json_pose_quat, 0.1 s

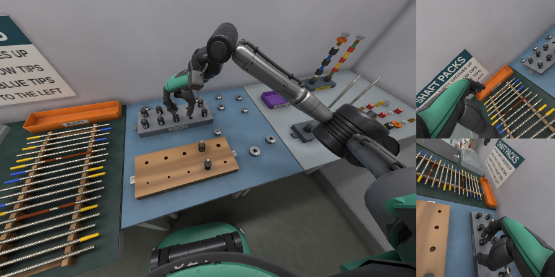R 496 -3 117, -1 1 -100, 47 88 0, 33, tips 15 23 124, 24 71 126, 6 71 125, -10 41 64, -22 39 57. L 408 385 247, 0 0 -100, -100 0 0, 96, tips 15 12 123, 21 -106 124, 4 -106 125, -13 -107 122, -28 -104 102. Camera 165 -15 420, 57 -14 -81, -18 -98 4
{"right": {"position": [0.496, -0.003, 0.117], "rotation": [0.004, -0.244, -0.970, -0.002], "gripper": 0.033, "thumb": [0.015, 0.023, 0.124], "index": [0.024, 0.071, 0.126], "middle": [0.006, 0.071, 0.125], "ring": [-0.010, 0.041, 0.064], "little": [-0.022, 0.039, 0.057]}, "left": {"position": [0.408, 0.385, 0.247], "rotation": [0.000, 0.707, -0.707, 0.000], "gripper": 0.096, "thumb": [0.015, 0.012, 0.123], "index": [0.021, -0.106, 0.124], "middle": [0.004, -0.106, 0.125], "ring": [-0.013, -0.107, 0.122], "little": [-0.028, -0.104, 0.102]}}

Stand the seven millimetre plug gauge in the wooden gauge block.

{"right": {"position": [0.533, 0.017, 0.099], "rotation": [-0.001, -0.245, -0.970, -0.004], "thumb": [0.015, 0.023, 0.125], "ring": [-0.010, 0.041, 0.065], "little": [-0.021, 0.039, 0.058]}}
